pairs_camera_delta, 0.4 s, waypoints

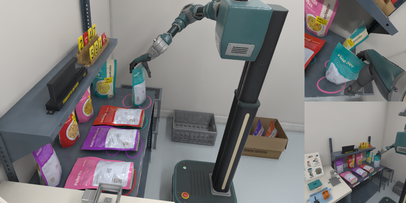R -76 -168 1439, -9 82 57, -91 -29 28, 96, tips 15 -20 119, 21 103 125, 4 104 125, -13 104 121, -28 104 102. Base. Camera 850, 5 -83 -55

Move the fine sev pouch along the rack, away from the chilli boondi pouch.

position x=-1 y=+19 z=+12 rotation rx=+0.0 ry=+0.0 rz=+0.1 grip=-9 thumb thumb_x=+0 thumb_y=+14 thumb_z=+6 index index_x=+0 index_y=-8 index_z=+1 middle middle_x=+0 middle_y=-10 middle_z=+0 ring ring_x=+0 ring_y=-10 ring_z=+0 little little_x=+1 little_y=-8 little_z=+4
